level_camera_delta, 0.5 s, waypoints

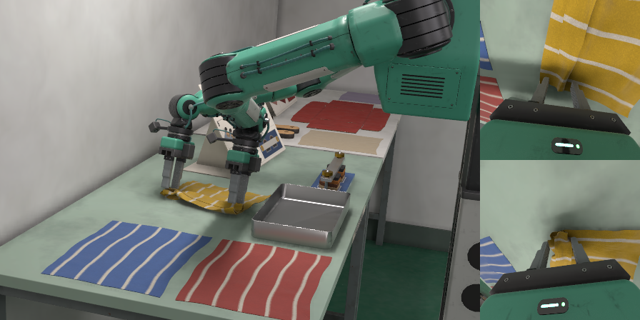R -149 581 1839, -12 96 -26, 40 29 87, 45. L 27 582 1751, -11 96 -25, 38 27 88, 45. Base. Camera 614, 2 26 96, 100 -6 0

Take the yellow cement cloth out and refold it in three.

R500494498527500488537 L500493500527500489537 B500500500
